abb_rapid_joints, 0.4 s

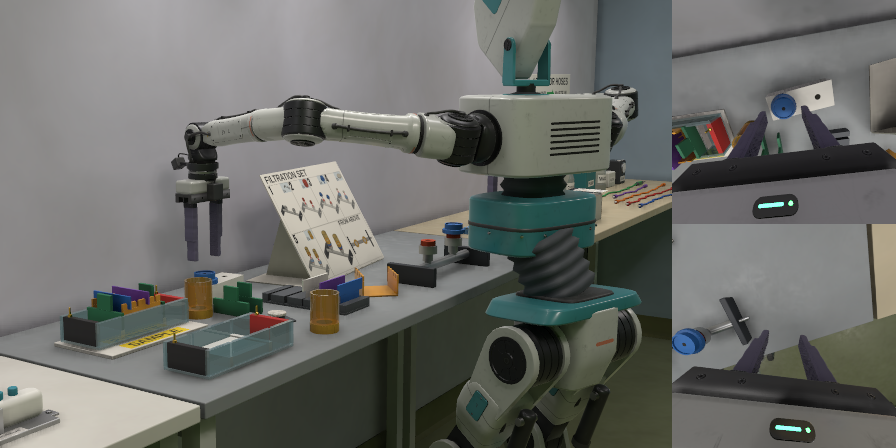R joints 117 66 -116 110 -81 85 -129, 420 -340 928, 0 0 -100, -17 -98 0, 56. L joints 107 63 -121 59 105 -81 10, 496 566 892, 0 0 -100, 30 -95 0, 64. Torso joints 330. Base. Camera -1289 1645 1281, 77 -62 -15, -63 -78 0
T_ROB_R: MoveAbsJ [116.5,66.5,-116.1,109.7,-80.9,85.2,-129.4], vmax, fine, tool0;
T_ROB_R: g_MoveTo 56.0;
T_ROB_L: MoveAbsJ [107.2,62.6,-120.8,58.6,104.8,-81.1,10.2], vmax, fine, tool0;
T_ROB_L: g_MoveTo 63.9;
Set_torso [330.0];
Set_base [0.0,0.0,0.0];

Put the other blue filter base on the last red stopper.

T_ROB_L: MoveAbsJ [102.2,62.6,-120.3,58.8,104.7,-76.5,10.5], vmax, fine, tool0;
Set_base [0.1,0.1,0.0];
